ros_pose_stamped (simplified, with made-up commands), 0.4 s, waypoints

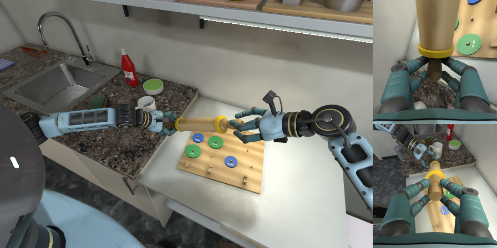R 483 -201 301, 25 80 -54, 95 -31 -2, 17, tips 19 -16 131, 19 17 131, -19 16 131, -19 -17 131. L 557 51 135, 60 -49 -63, -78 -19 -59, 17, tips 18 16 131, 19 -17 131, -19 -20 131, -19 18 131. Base. Camera 92 -195 705, 63 26 -74, 35 -94 -3
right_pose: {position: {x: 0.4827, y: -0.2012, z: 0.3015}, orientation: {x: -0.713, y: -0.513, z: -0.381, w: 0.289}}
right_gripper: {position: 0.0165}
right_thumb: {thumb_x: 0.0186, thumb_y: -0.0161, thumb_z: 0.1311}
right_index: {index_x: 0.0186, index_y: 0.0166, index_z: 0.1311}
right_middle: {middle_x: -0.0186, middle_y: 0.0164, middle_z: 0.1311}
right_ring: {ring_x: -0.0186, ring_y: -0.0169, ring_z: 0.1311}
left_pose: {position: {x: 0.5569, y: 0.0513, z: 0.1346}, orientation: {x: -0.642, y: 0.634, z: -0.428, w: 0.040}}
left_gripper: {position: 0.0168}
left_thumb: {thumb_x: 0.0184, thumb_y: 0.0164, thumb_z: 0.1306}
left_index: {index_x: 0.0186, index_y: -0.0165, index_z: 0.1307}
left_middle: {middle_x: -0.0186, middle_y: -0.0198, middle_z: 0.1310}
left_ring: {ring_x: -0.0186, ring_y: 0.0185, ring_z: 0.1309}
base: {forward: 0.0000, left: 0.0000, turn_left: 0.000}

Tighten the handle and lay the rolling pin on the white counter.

right_pose: {position: {x: 0.4822, y: -0.2015, z: 0.3011}, orientation: {x: -0.784, y: -0.398, z: -0.331, w: 0.343}}
right_gripper: {position: 0.0000}
right_thumb: {thumb_x: 0.0186, thumb_y: -0.0100, thumb_z: 0.1311}
right_index: {index_x: 0.0186, index_y: 0.0093, index_z: 0.1311}
right_middle: {middle_x: -0.0186, middle_y: 0.0104, middle_z: 0.1311}
right_ring: {ring_x: -0.0186, ring_y: -0.0095, ring_z: 0.1311}
left_pose: {position: {x: 0.5565, y: 0.0513, z: 0.1356}, orientation: {x: -0.643, y: 0.631, z: -0.431, w: 0.035}}
left_gripper: {position: 0.0017}
left_thumb: {thumb_x: 0.0186, thumb_y: -0.0145, thumb_z: 0.1118}
left_index: {index_x: 0.0186, index_y: 0.0245, index_z: 0.1027}
left_middle: {middle_x: -0.0186, middle_y: 0.0262, middle_z: 0.0970}
left_ring: {ring_x: -0.0196, ring_y: -0.0264, ring_z: 0.0980}
